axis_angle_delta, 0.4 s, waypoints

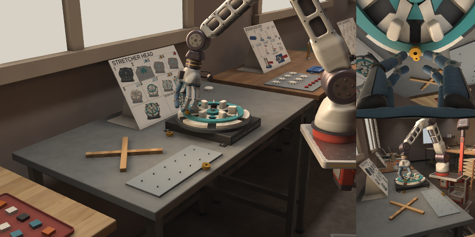R 854 -24 107, 21 12 -97, -49 87 0, 33, tips 18 -24 147, 18 24 147, -18 24 147, -18 -24 146. Base. Camera 770 1427 584, 7 -94 -34, -100 -7 -2

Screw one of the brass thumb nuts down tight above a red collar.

position: -0.4 0.6 -1.0; rotation: -0.01 -0.02 1.00 26.8; gripper: 2.6; thumb: 0.0 0.5 0.0; index: 0.0 -0.4 0.0; middle: 0.0 -0.4 0.0; ring: 0.0 0.3 0.1
base: 0.0 0.0 0.0
